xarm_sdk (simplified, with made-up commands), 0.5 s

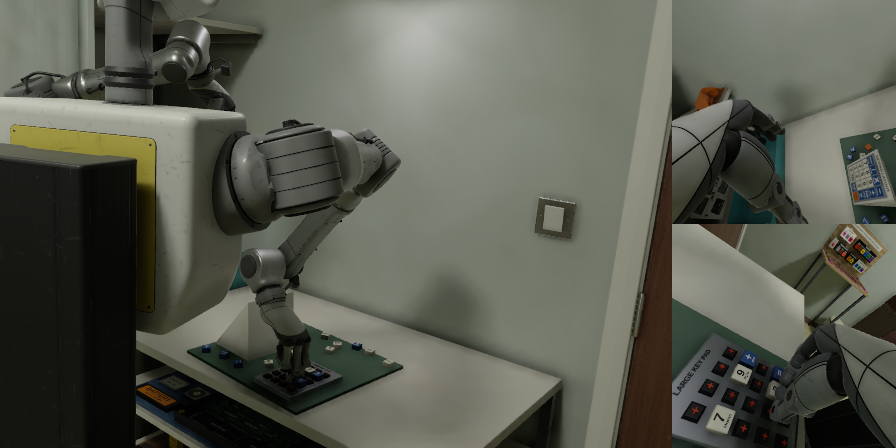R 467 -92 46, 0 0 -100, -54 -84 0, 0, tips 18 42 123, 19 62 124, 7 47 80, -11 43 71. L 591 160 493, 0 0 -100, -100 0 0, 104, tips 9 10 133, 25 -112 135, 6 -113 135, -11 -113 131. Base. Camera -667 -537 621, 93 30 -20, 32 -94 7
right.set_servo_cartesian([466.8, -92.0, 45.8, 179.9, 0.1, -32.8])
right.set_gripper_position(0)
right.move_thumb(18.3, 42.3, 122.6)
right.move_index(19.1, 61.8, 124.2)
right.move_middle(7.1, 46.7, 79.6)
right.move_ring(-10.6, 43.3, 71.0)
left.set_servo_cartesian([590.8, 160.2, 493.0, 179.9, 0.0, -90.0])
left.set_gripper_position(850)
left.move_thumb(8.8, 9.9, 133.1)
left.move_index(24.9, -112.5, 134.8)
left.move_middle(6.5, -112.6, 135.3)
left.move_ring(-11.4, -113.3, 131.3)
base.move(0.0, 0.0, 0.0)

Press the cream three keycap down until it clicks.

right.set_servo_cartesian([466.1, -92.0, 27.9, 179.9, 0.1, -32.8])
right.move_thumb(18.7, 50.1, 120.7)
right.move_index(19.8, 53.6, 121.6)
right.move_middle(7.1, 46.8, 76.7)
right.move_ring(-10.6, 43.2, 68.5)
left.set_servo_cartesian([590.3, 160.1, 493.2, 179.8, 0.0, -90.0])
